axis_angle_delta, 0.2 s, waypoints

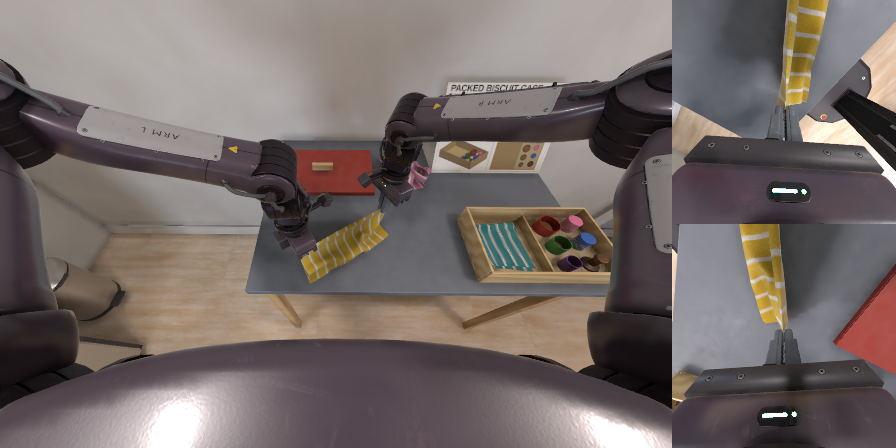R 534 -138 104, -2 3 -100, 85 53 0, 2. L 392 88 103, 2 -3 -100, -85 -53 0, 2. Base. Head 0 56. Camera 127 0 625, 55 0 -83, 0 -100 0

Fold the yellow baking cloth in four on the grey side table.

right position: 1.2 0.8 -1.6; rotation: -0.14 -0.99 0.10 0.2; gripper: 0.3
left position: 1.2 0.8 -1.6; rotation: 0.79 -0.36 0.50 0.2; gripper: 0.3
base: 0.0 0.0 0.0
